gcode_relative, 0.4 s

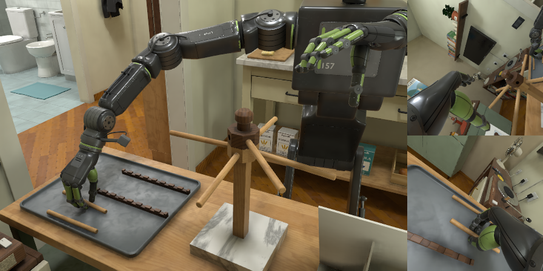R 492 -624 841, -3 0 -100, 96 -26 -2, 11, tips 15 33 125, 24 60 125, 7 59 125, -10 40 66, -21 39 59. L 514 -56 1225, 55 -34 -76, -30 77 -56, 96, tips 15 12 123, 21 -106 124, 4 -106 125, -13 -107 122, -28 -104 102. Base. Camera 1123 -86 1430, -84 -27 -46, -30 96 -3

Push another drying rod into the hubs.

T1 G91 G1 X0.0 Y0.0 Z0.0 A0.1 B-0.2 C-0.1 S0.0
T1 M100 (thumb) -0.1 -0.8 0.2
T1 M100 (index) 0.1 -3.0 0.2
T1 M100 (middle) -0.5 0.1 -0.3
T2 G91 G1 X0.4 Y-0.3 Z-0.2
